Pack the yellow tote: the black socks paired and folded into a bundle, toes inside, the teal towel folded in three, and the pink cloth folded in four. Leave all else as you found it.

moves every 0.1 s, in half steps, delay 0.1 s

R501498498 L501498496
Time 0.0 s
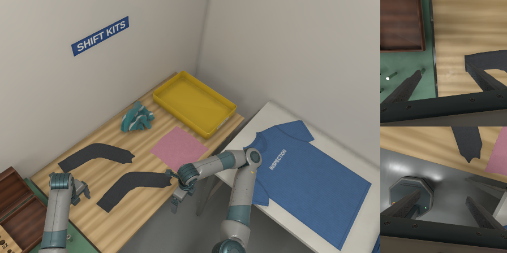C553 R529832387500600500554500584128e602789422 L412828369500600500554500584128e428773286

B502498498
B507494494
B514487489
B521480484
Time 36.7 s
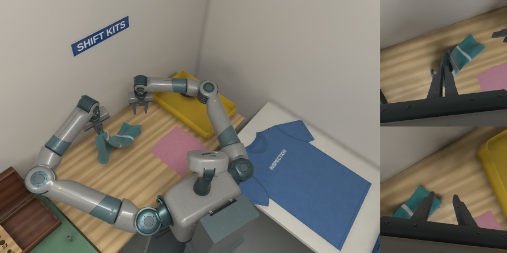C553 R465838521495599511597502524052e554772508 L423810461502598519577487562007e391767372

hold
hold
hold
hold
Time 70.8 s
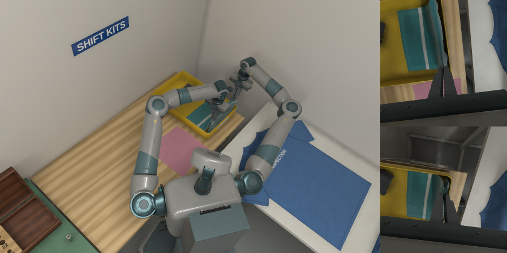C553 R603827550493599492578501437005e656769484 L571827510506599508577501437004e491761465

hold
R499496497498500499500 L499498497
hold
L497498497
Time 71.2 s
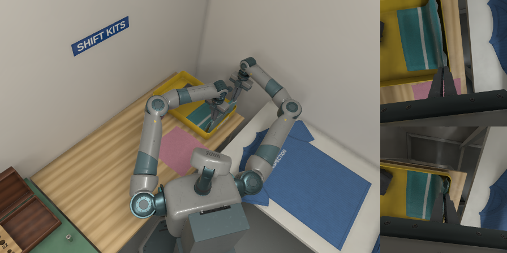C553 R603827549493599492578500437005e655769484 L571827510506599508577500437004e490761465

L495498496
hold
hold
hold
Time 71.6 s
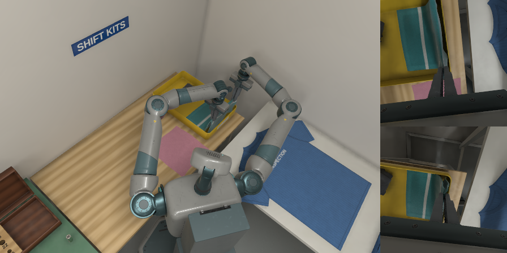C553 R603827549493599492578500437005e655769485 L570827510506599508577500437004e490761465

hold
hold
hold
R478506513e471494515 L479506512
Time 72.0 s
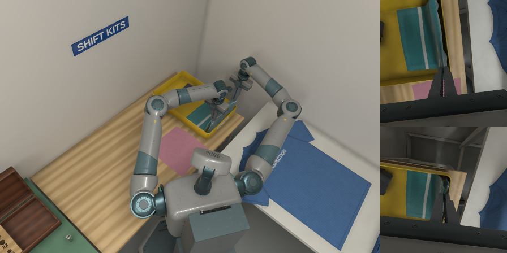C553 R603827549493599492578500437005e655769485 L570827510506599508577500437004e490761465

R459514530e449500529 L460514528
R444518544 L443520541
R441522545501500498500 L440522544e469522508
R445526542 L442526543e472522507
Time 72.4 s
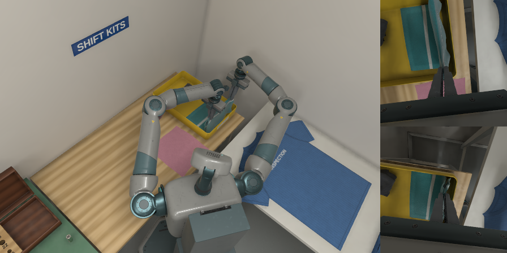C553 R597829554493599491578500437005e648769488 L565829514506599508577500437004e486763466

R448532539 L448530539
R451538536 L451538536
R454544534 L454546534
R457548531 L457550531
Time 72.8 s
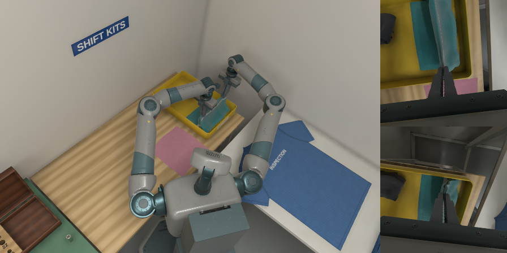C553 R587836562493599491578500437005e634773496 L554836523506599508577500437004e480769468

R460550528501500498500 L460550528499498497500
R466548524 L466548524
R469548521499500496500 L469548521497500497500
R474548518498500495500 L472548518498500495500e488538509
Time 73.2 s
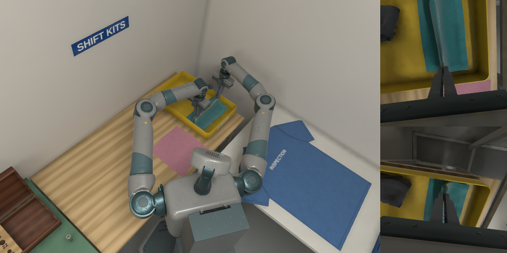C553 R581844567494599491578499437005e627777499 L548844528507599507578499437004e477774469

R474548518 L474548518498500495500
R475548517498500495500 L472548518498500495500
R476544515 L475546517
R484530509 L482532508499500497500
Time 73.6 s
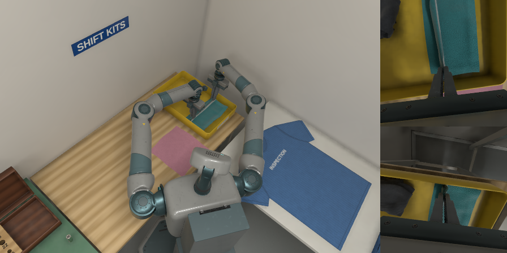C553 R576853571496599489578496437005e617783502 L543853531509599506578496437004e474780470

hold
L498500499
hold
R499498497 L499498497
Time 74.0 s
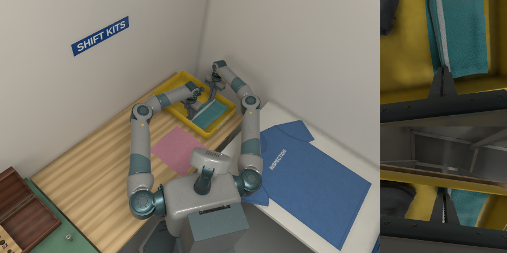C553 R574858573497599489578495437005e613786503 L541858533510599505577495437004e473783470

hold
hold
hold
hold
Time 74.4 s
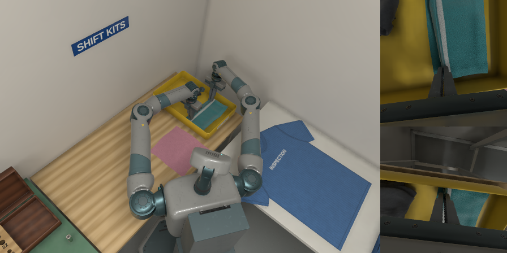C553 R574858573497599489578495437005e613786503 L541858533510599505578495437004e473783470

R499496497
R497496497
hold
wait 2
R496496499498500499510 L496498501500500500510
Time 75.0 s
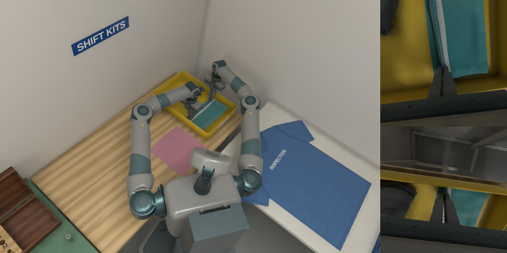C553 R574857573497599489578495437005e612786503 L541858533510599505578495437004e473783470

R493496502498500499523 L492496504500500500524
R490496503 L490496505
R488490504502500501500 L490490505502500501500
R482468508507500509500 L481468510507500509500
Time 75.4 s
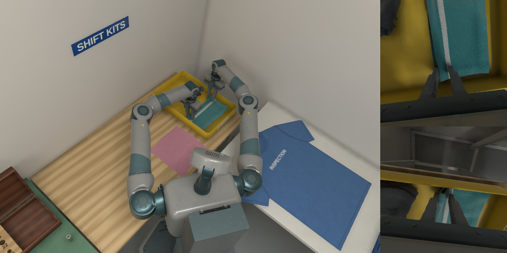C553 R572857574497599488578495437028e609786503 L540857534510599505577495437028e473783470

R476440515515500518500 L475440517515500518500
R478410515518502521500 L478412515516498521500e525434490
R483394505517502519503 L485396507515498518503e524426485
R492388480510508512500 L486388491510494512500e514428484
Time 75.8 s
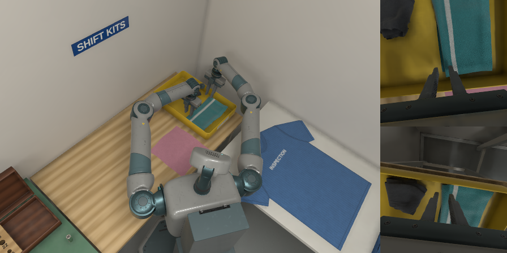C553 R569849577489599495577505437028e613782502 L537849537502599511578505437028e474776469

R496396452504514506508 L484396473504486506509e493436478
R496426416500522500500e572444471 L472426454499476497500e468452482
R493458389495530496509e580454465 L464458440496468494508
R490484369494536494500e581464463 L453484430493462491500
